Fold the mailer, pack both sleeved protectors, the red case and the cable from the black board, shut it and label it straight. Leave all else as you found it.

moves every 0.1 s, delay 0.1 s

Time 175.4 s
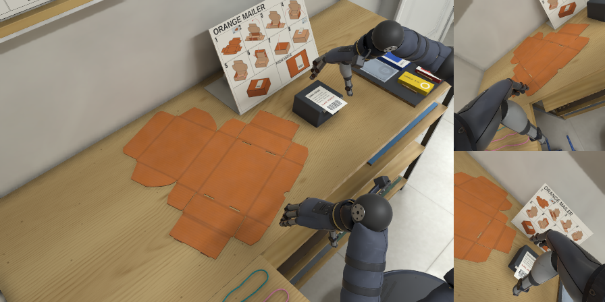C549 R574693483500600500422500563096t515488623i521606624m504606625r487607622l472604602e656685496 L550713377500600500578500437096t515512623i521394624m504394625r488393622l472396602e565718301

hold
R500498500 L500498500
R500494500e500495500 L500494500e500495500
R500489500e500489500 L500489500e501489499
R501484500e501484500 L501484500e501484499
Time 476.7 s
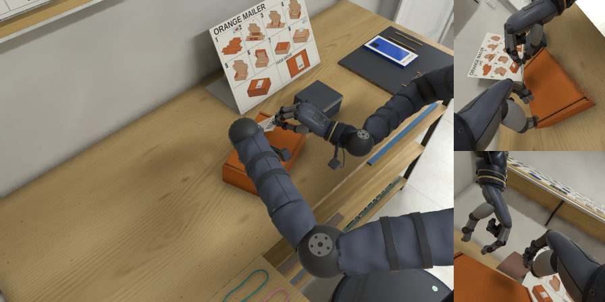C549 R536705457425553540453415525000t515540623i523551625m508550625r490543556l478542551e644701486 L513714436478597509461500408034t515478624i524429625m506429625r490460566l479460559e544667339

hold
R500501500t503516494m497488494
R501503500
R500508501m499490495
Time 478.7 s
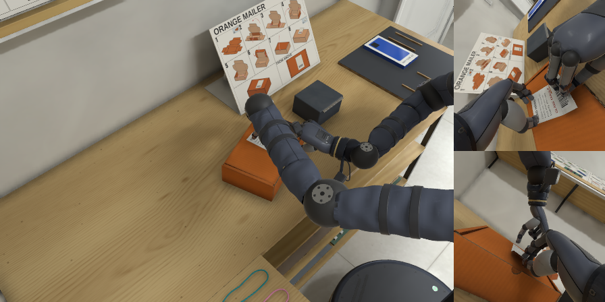C549 R542724454434567535441425531000t516539624i523551625m507550625r490543556l478542551e649704483 L522722464478597509461500408034t515478624i524429625m506429625r490460566l479460559e550668366

hold
hold
hold
L501499501
hold
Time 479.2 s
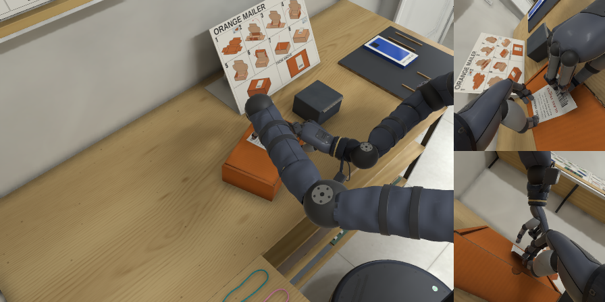C549 R542724454434567535441425531000t516539624i523551624m507550625r490543556l478542551e649704483 L522722464478597509461500408034t515478624i524429625m506429625r490460566l479460559e550668365

hold
hold
L493495482
R500500501500500501500 L486491465
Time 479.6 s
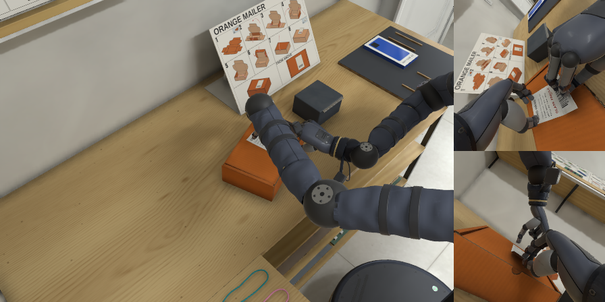C549 R542724454434567535441425531000t516539624i523551624m507550625r490543556l478542551e649704483 L523721464478597509461500408034t515478624i524429625m506429625r490460566l479460559e550668365

R498495501502500504500t498518493m498491496 L483489457
R496489501505500508500 L484489457e490495461
R495485503505500510500 L484489458e492494462
R495483503505500510500m501494497 L486490462e495495466
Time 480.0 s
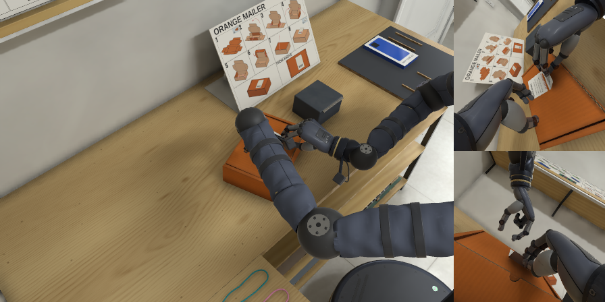C549 R541721454429559538447420528000t515540623i523551624m505549625r490543556l478542551e649704483 L515716445477597510461500408034t515478624i524429625m506429625r490460566l479460559e545668349

R494484504 L492494477
R492484504 L497498492
R491484505i498491496m499491495
R492485506
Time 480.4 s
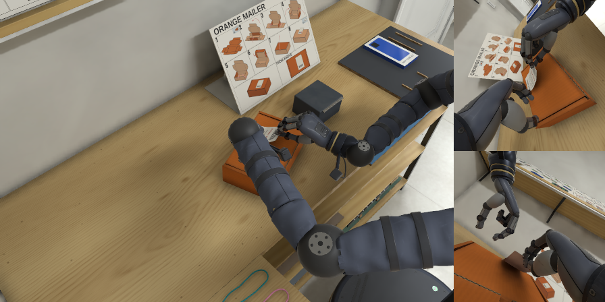C549 R538714456425553540453415525000t515540623i523551625m507550626r490543556l478542551e647703484 L512714437478597510461500408034t515478624i524429625m506429625r490460566l479460559e544666340

R492484505e492493506
R492484504
R493484503
R495483503
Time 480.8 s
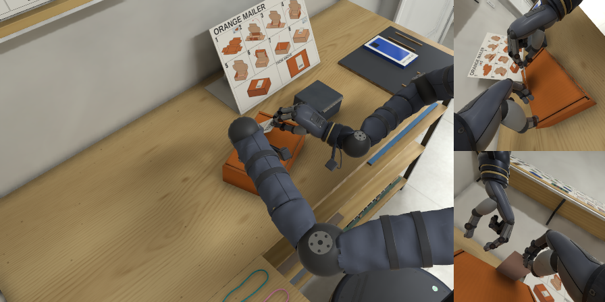C549 R534707458425553540453415525000t515540623i523551625m506550625r490543556l478542551e644701486 L512714437478597509461500408034t515478624i524429625m506429625r490460566l479460559e544666340

R496482502
R498484502500499501500
R502495499500497501500
R507506498500496500500
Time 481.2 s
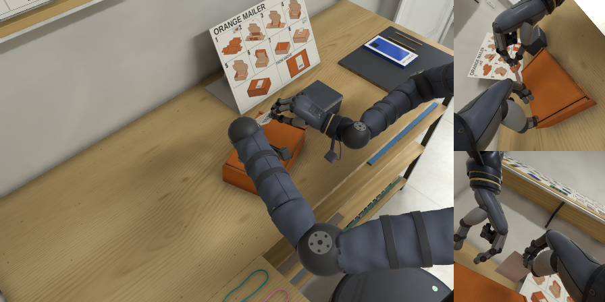C549 R532700459425553539453415524000t515540623i523551625m506550625r490543556l478542551e642699487 L512714437478597509461500408034t515478624i524429625m506429625r490460566l479460559e544666340

R509511496500495500500
R508511496500494500500
R505507498
hold
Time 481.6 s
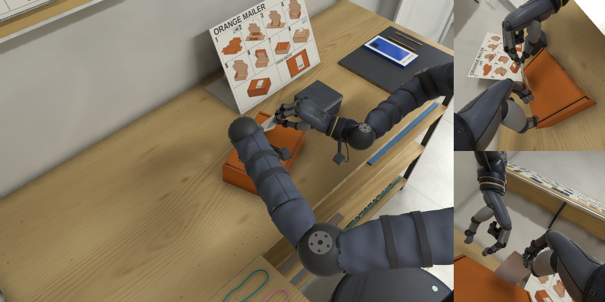C549 R536704457422553533451415521000t515540623i523551625m506550625r490543556l478542551e646699490 L513714437478597509461500408034t515478624i524429625m506429625r490460566l479460559e544666340

R500500500
hold
hold
hold
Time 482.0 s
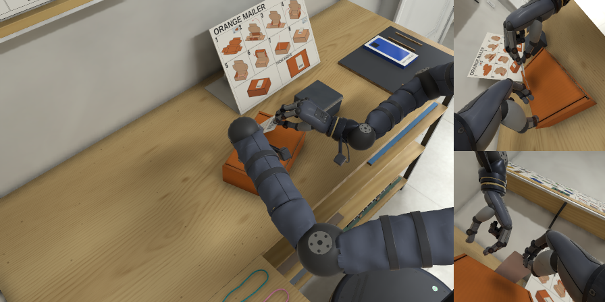C549 R536705457422553533451415521000t515540623i523551625m506550625r490543556l478542551e647699490 L512714437478597509461500408034t515478624i524429625m506429625r490460566l479460559e544666340

R502503500t499516494m499490495
R502506500e501499502
R501511501
R500514501
